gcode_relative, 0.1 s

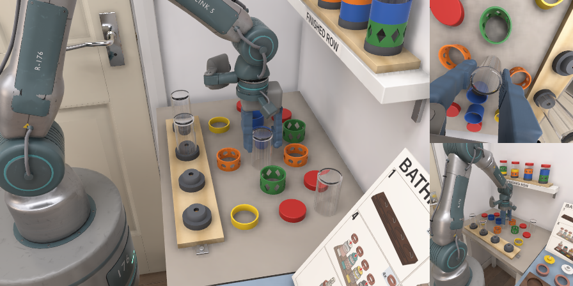R 438 200 61, -2 -1 -100, -96 -26 2, 48. Camera 509 -570 639, -16 79 -59, 99 16 -5

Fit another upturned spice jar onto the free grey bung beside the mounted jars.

G91 G1 X0.0 Y0.9 Z5.8 A0.0 B0.0 C0.0 S35.8
